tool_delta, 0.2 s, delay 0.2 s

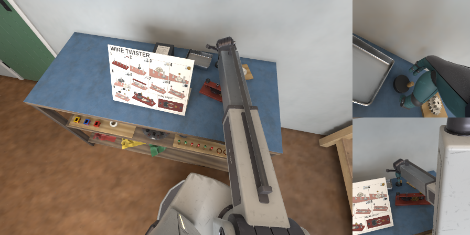R 279 771 790, 1 100 0, 48 -1 88, 65, tips 15 6 122, 24 86 122, 6 86 123, -9 30 74, -18 31 66. Base. Head 34 63. Camera 1663, 0 89 45, 100 0 0

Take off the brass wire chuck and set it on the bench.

R452440475500500500475t500513500i500489500m500488500r499502503l500502505 B500500500
